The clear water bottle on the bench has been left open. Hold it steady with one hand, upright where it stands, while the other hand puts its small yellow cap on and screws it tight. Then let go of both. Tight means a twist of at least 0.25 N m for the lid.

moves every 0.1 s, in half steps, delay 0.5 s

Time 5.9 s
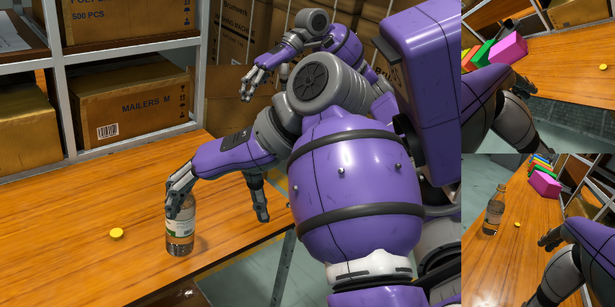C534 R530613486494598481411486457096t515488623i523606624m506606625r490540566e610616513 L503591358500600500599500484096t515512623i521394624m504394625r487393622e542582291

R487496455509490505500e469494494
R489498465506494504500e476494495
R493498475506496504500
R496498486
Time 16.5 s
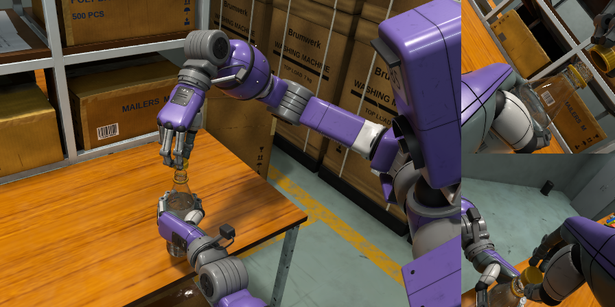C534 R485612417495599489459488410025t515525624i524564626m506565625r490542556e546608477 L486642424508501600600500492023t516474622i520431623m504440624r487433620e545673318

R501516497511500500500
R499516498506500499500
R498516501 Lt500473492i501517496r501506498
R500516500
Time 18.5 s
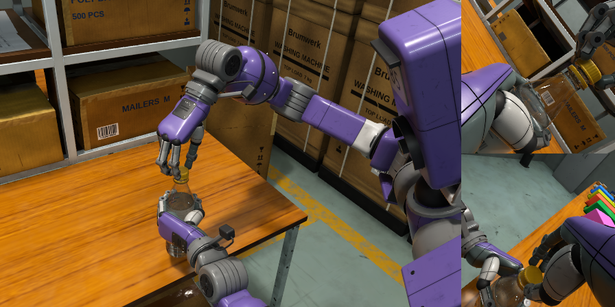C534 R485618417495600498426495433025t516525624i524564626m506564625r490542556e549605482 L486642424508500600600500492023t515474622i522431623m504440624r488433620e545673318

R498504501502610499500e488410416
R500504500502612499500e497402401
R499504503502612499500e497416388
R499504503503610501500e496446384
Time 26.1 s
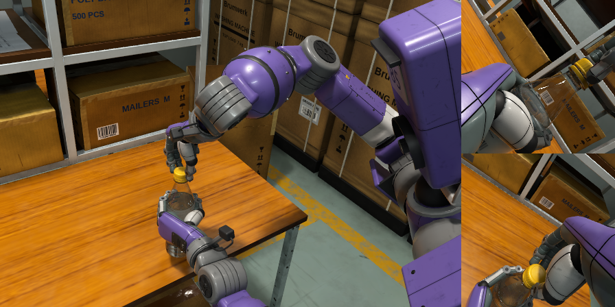C534 R485620417499600500452500588021t506528623i523564625m507565625r490543556e546575452 L486643424509500600600500491023t517474622i521432623m505441624r488434620e545673317

Rt526540480m497480490
hold
Rt515522494i498490497m498490496
Rt499500500i500499500m501500500
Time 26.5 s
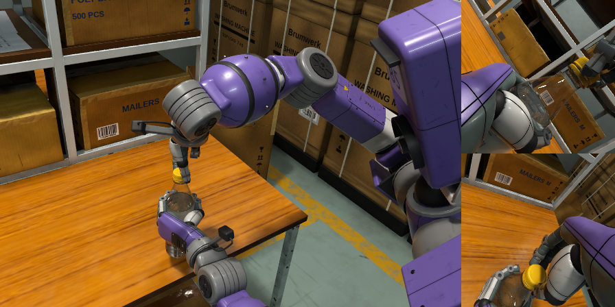C534 R485620417500600500499500600019t503529623i523563625m508564624r490543556e544575438 L486643424509499600600500491019t516472622i522433623m505443623r488437619e545673317

R499500503500504500500t499499500i500501500m501501500
Rt501499500i500502500m501502500
R500500500t502500500i500503500m501503500
Rt502499500i500503500m501503500
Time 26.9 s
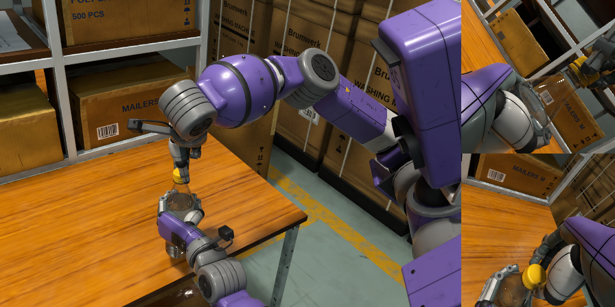C534 R485620417500600500499500600019t504529623i523563625m507564624r490543556e544575438 L486643424509500600600500491020t516473622i522433623m505443623r488437619e545673317

Rt507492500i500508500m500508500r500498504
Rt511488500i500510500m499510500r500499505
Rt514490501m498507501r500499505
Rt508496501r500499505
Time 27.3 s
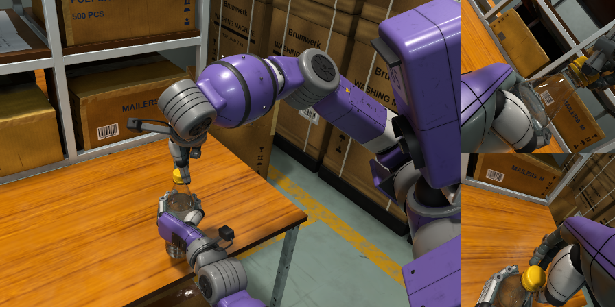C534 R485620417500600500501500600024t501526623i524564625m508565625r490543556e543576438 L486643424509500600600500491019t516473622i521434623m505443623r488437619e545673317

Rt502501501r500499504
Rt499503501r500499504
hold
hold
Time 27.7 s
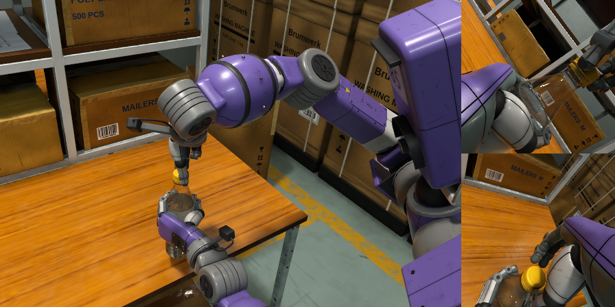C534 R485620417500600500501500600039t508519623i524572625m508573625r490542559e543576438 L486643424508500600600500492019t516473622i521434623m505443623r488437619e546673318

R502484499500498500500t500495500i500506500m500506500 Lt500487498i499507499m500503499r500503499
R504466500500494500500t500492500i500508500m500508500e513478494 Lt501500500i500501500m500501500r500501500
R512452502500488500500i500507500e523466503 Lt500501500i500499500m500499500r500499500
R521448504500480500500 Li500499500m500499500r500498500
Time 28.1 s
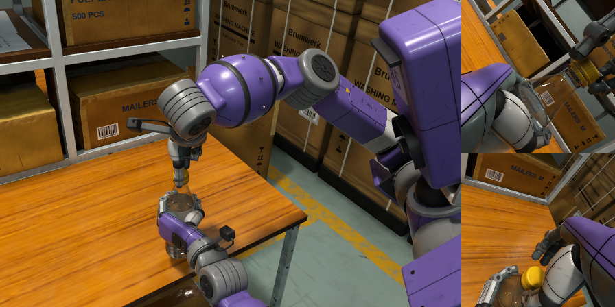C534 R485620417500600500501500600045t515516625i524576625m507576626r490541565e543576438 L486643424508500600600500492019t516473622i521434623m505443623r488437619e546673318

R528450505500472500500 Lt500499500i500499500m500498500r500498500
R533458505500466500500 Lt499500500i500499500m500498500r500498500
R535466505499464498500 Lt499507501i500490502m500485501r500491501
R535472506499462498500 Lt499516502i499480502m499475501r500481502
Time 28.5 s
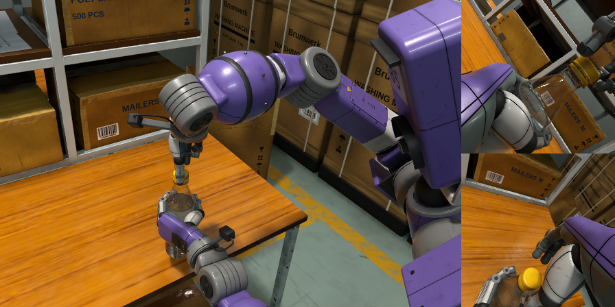C534 R486616417500600500498500600056t515511625i524582625m507582626r490540566e546572438 L486643424508500600600500492024t516476622i522432623m505442623r488436619e546673318

R533478505500466500500 Lt499524501i499475501m499474501r500479502
R530482504500470500500 Lt499521500i499482500m499478500r500480501
R528486503500474500500 Lt500517499i500487499m499482500r500483500
R523490503499476498500e523490529 Lt500512499i500493500m500483500r500486500
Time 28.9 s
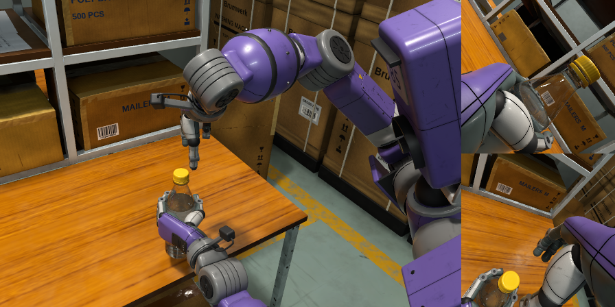C534 R491607418499600500481500598060t515509625i524584625m507584626r490540566e551566443 L486643424508500600600500492029t516478622i522429623m505440623r488434619e546673318

R519492503499480498500 Li500495499
R516494502500484500500 Li500497499m500495500r500493500
hold
R503498501 L498500496
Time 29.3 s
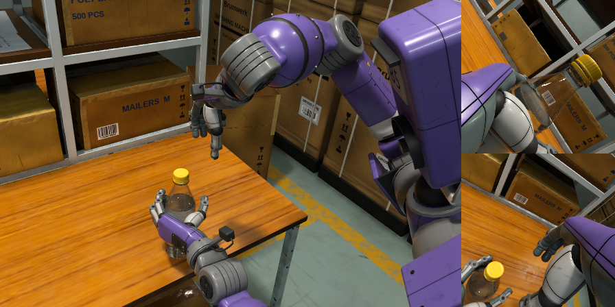C534 R498602419500600500455500589060t515509625i524584625m507584626r490540566e558562455 L486643424508500600600500492084t515503624i521402625m504407625r488408622e546673318

L497500477
L496500456
L497498432
L494496415
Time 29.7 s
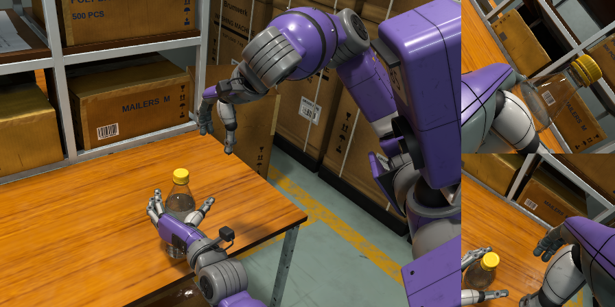C534 R502600419500600500444500583060t515509625i524584625m507584626r490540566e561561459 L486643424508500600600500492096t515512623i521396624m504394625r488396622e546674318

L493492407
L492488412
L494484422
L496486434e507420430
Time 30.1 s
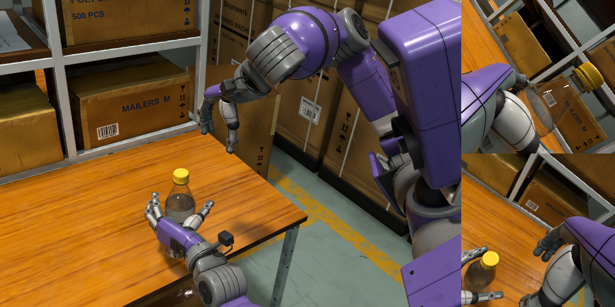C534 R502600419500600500443500582060t515509625i524584625m507584626r490540566e561561459 L486643418508500600600500492096t515513623i521394624m504394625r488393622e547671310

L496486445
L497488458
L499492477
L499496492
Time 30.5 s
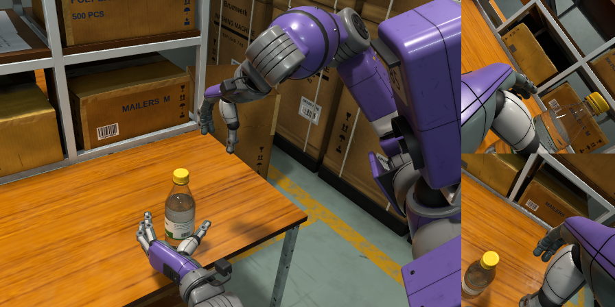C534 R502600419500600500444500583060t515509625i524584625m507584626r490540566e561561459 L484642402508500600600500492096t515513623i521394624m504394625r488393622e549662295

hold
hold
hold
hold
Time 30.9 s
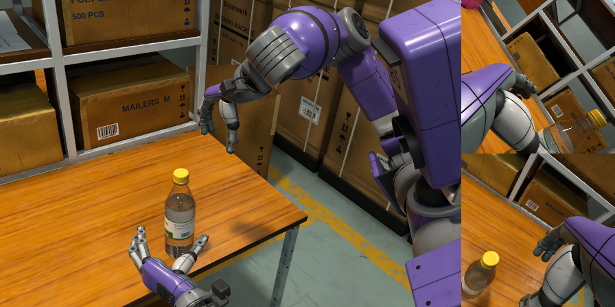C534 R502600419500600500444500583060t515509625i524584625m507584626r490540566e561560459 L484639390508500600600500492096t515513623i521394624m504394625r488393622e550647283

hold
hold
hold
hold
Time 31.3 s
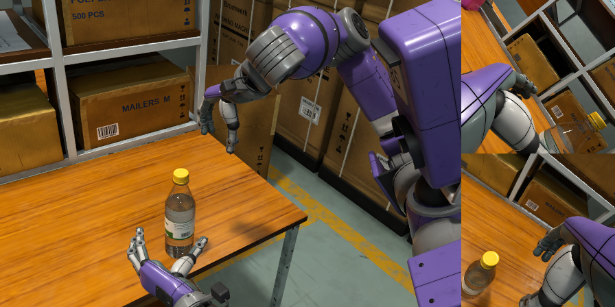C534 R502600419500600500444500583060t515509625i524584625m507584626r490540566e561560459 L483638389508500600600500492096t515513623i521394624m504394625r488393622e550644282

hold
hold
hold
hold
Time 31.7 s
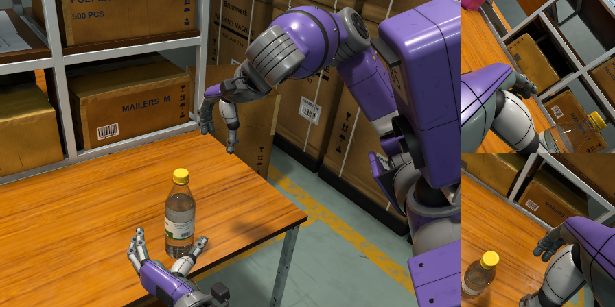C534 R502600419500600500444500583060t515509625i524584625m507584626r490540566e561560459 L483638389508500600600500492096t515513623i521394624m504394625r488393622e550645282

hold
hold
hold
hold
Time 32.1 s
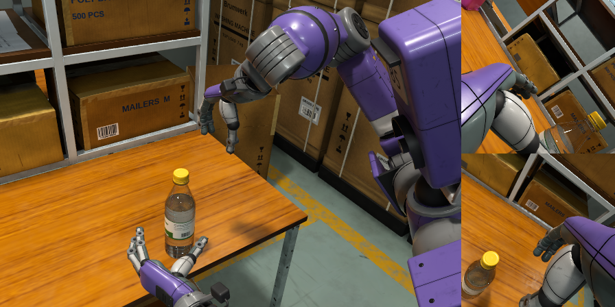C534 R502600419500600500444500583060t515509625i524584625m507584626r490540566e561560459 L483638389508500600600500492096t515513623i521394624m504394625r488393622e550645282

done
